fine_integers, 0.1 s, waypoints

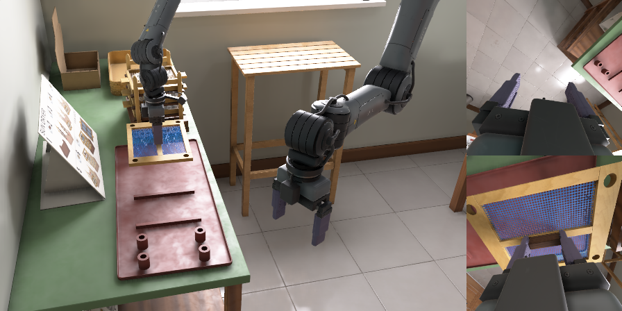R 380 -411 121, 0 0 -100, -50 -87 0, 59. L 545 339 309, 0 0 -100, 0 -100 0, 94. Base. Camera 1156 809 947, -57 -62 -53, -74 67 2
38044,-41109,12100,30332,-8120,58,5939,54498,33856,30870,31414,3,-1,9400,0,0,0

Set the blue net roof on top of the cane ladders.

37897,-41280,14749,30349,-8083,42,4961,54515,33828,30866,31417,7,5,9400,-9,-13,1
